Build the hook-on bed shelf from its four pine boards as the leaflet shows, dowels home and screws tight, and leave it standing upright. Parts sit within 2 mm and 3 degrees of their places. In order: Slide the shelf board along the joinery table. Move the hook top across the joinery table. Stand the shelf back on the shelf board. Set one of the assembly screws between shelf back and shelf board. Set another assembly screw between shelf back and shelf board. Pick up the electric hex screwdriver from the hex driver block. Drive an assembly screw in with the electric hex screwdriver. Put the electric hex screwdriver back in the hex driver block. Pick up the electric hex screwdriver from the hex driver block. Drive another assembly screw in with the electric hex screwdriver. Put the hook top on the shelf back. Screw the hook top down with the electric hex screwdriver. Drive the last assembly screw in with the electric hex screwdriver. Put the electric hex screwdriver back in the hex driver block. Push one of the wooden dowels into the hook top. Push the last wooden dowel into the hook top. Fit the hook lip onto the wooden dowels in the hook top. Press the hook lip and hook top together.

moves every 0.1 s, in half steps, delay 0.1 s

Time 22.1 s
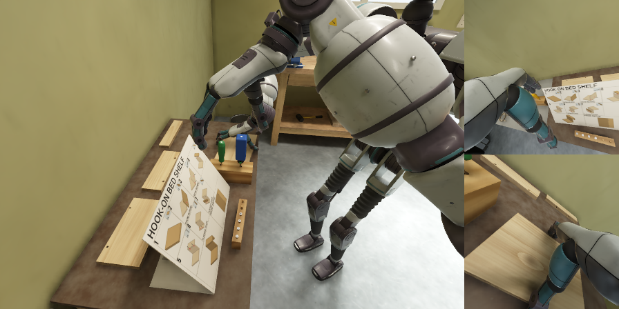C538 R508682488502600508403500525119t521455630i530660630m506660631e550583583 L500565349500600500592500540119t522514652i530370654m506370654e598571296

R500502500
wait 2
Rt500504503i500497504m500497504
Rt500506504i500495505m500495505
Rm500495505
Rt500505504i500495505m500494505
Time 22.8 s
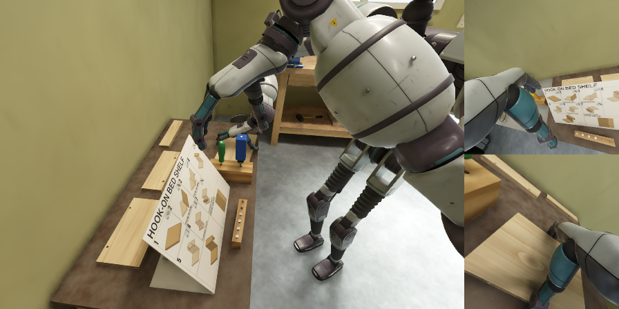C538 R508682488502600508403500525119t521457631i530656634m506657635e550583583 L500565349500600500592500540119t522514652i530370654m506370654e598571296

Rt500505505i500496505m500495505
Ri500495504m500495504
Rt500502501i500498501m500499500
Rt500504502i500497501m500499499
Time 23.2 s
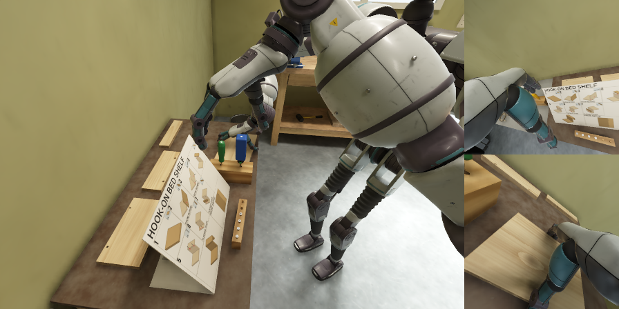C538 R508682488502600508403500525119t521458632i530653638m506652640e550583583 L500565349500600500592500540119t522514652i530370654m506370654e598571296

hold
Ri500498501
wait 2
R498502502500498502500
R498502504
R501504506500494502500
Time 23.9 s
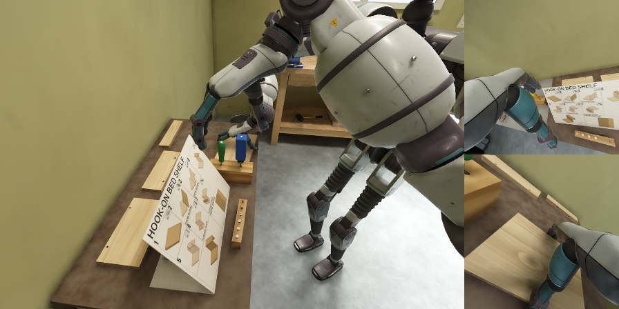C538 R508682488502600507403500524119t521458632i530653637m506652639e550583583 L500565349500600500592500540119t522514652i530370654m506370654e598571296

R501504510500492502500
R499502514500490502500
R499502516500488502500
R499504514500488502500
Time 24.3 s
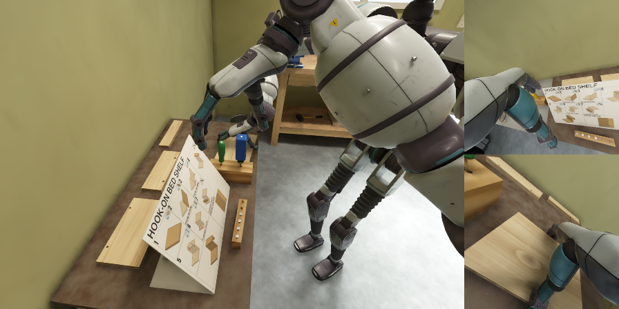C538 R508682490502600507402500518119t522458632i530652638m506652639e552580586 L500565349500600500592500540119t522514652i530370654m506370654e598571296

R499504512500488502500t499504503i500499500
R499504510
R499506508500496502500
Rt498504503
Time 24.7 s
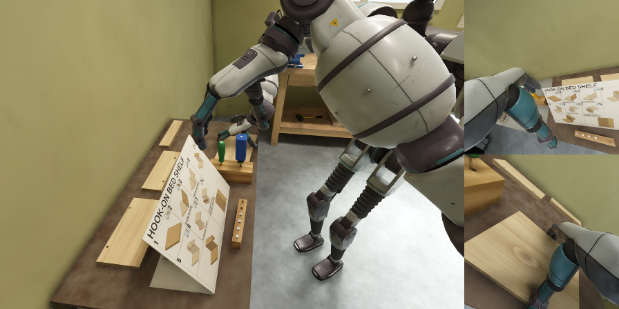C538 R508682491502600507401501514119t522458632i530652637m506652639e553578587 L500565349500600500592500540119t522514652i530370654m506370654e598571296

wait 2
Rt499502501i500499500
Rt500500499i500499500
Rt500499499i500501499m500501499
Rt500499499
Ri500502498m500502498
R500502502t499499499i500502498m500502498
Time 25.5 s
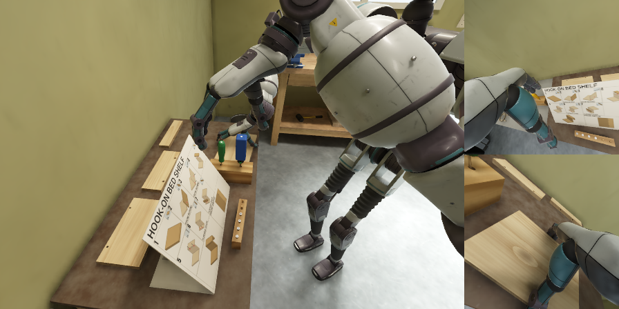C538 R508682492502600507401501513119t523456630i530653636m506653638e553578587 L500565349500600500592500540119t522514652i530370654m506370654e598571296

Rt499497498i500505496m500505496
R500502500500498502500t499497497
R500502500t499497497
Ri500501499m500501499
